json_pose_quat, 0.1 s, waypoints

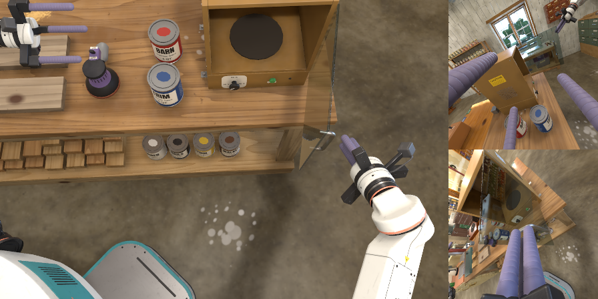R 790 -242 1271, 50 67 -55, 77 -64 -7, 9. L 555 395 1330, 72 -69 -7, -69 -70 -21, 116. Camera 380 -232 2102, 24 21 -95, 67 -74 0
{"right": {"position": [0.790, -0.242, 1.271], "rotation": [0.230, -0.805, -0.358, -0.413], "gripper": 0.009}, "left": {"position": [0.555, 0.395, 1.330], "rotation": [0.185, 0.646, -0.344, 0.656], "gripper": 0.116}}

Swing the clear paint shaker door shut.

{"right": {"position": [0.822, -0.212, 1.268], "rotation": [0.201, -0.824, -0.345, -0.401], "gripper": 0.000}, "left": {"position": [0.554, 0.396, 1.330]}}
